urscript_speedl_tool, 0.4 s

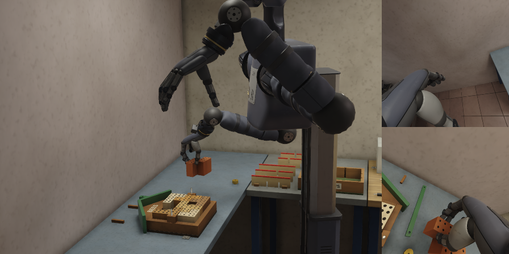R -23 627 1948, 2 100 4, -81 -1 58, 25, tips 14 25 124, 24 65 126, 6 66 125, -10 42 56, -22 42 51. L -10 229 1146, 0 100 0, 100 0 6, 96, tips 15 12 123, 21 -106 124, 4 -106 125, -13 -107 122, -28 -104 102. Base. Camera 797, -1 24 97, 100 4 0

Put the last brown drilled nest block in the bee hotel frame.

speedl(in_tool([0.237, -0.036, -0.010, -0.01, -0.02, -0.28]), a=5) # right
rq_move(227) # right
set_thumb([0.000, 0.000, 0.000]) # right
set_index([0.000, 0.000, 0.000]) # right
set_middle([0.000, 0.000, 0.000]) # right
set_ring([0.000, 0.000, 0.000]) # right
set_little([0.000, 0.000, 0.000]) # right
speedl(in_tool([0.000, 0.000, 0.000, 0.00, 0.00, 0.00]), a=5) # left
rq_move(0) # left
set_thumb([0.000, 0.000, 0.000]) # left
set_index([0.000, 0.000, 0.000]) # left
set_middle([0.000, 0.000, 0.000]) # left
set_ring([0.000, 0.000, 0.000]) # left
set_little([0.000, 0.000, 0.000]) # left
set_base([0.000, 0.000, 0.000])
